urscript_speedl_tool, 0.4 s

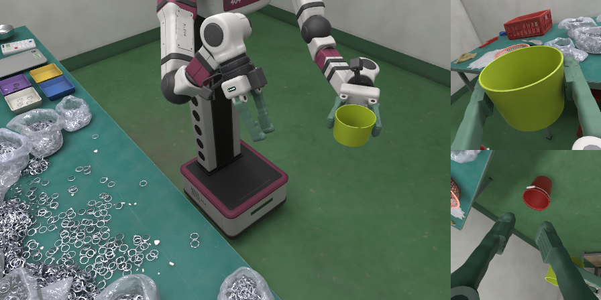R 54 453 544, 36 82 -44, 49 23 84, 27. L 256 475 580, -35 3 -93, -94 0 35, 79. Camera 708, -3 68 73, 100 5 0

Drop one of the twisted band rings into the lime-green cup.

speedl(in_tool([0.232, -0.016, 0.007, 0.01, 0.37, 0.12]), a=5) # right
rq_move(208) # right
speedl(in_tool([0.000, 0.000, 0.000, 0.00, 0.00, 0.00]), a=5) # left
rq_move(67) # left
